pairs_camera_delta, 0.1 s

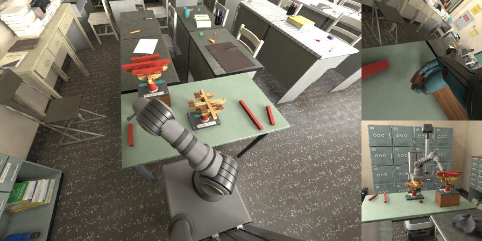R -266 -37 856, 0 55 84, -50 -73 47, 28, tips 14 20 105, 18 60 106, 3 60 105. Base. Head -15 57. Camera 763, 0 -55 -84

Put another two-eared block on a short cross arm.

position x=+8 y=-5 z=-10 rotation rx=+0.3 ry=+1.8 rz=+2.5 grip=-14 thumb thumb_x=+0 thumb_y=+10 thumb_z=-2 index index_x=+0 index_y=-6 index_z=-1 middle middle_x=+0 middle_y=-4 middle_z=-1 | base forward=+0 left=+0 turn_left=+0.0
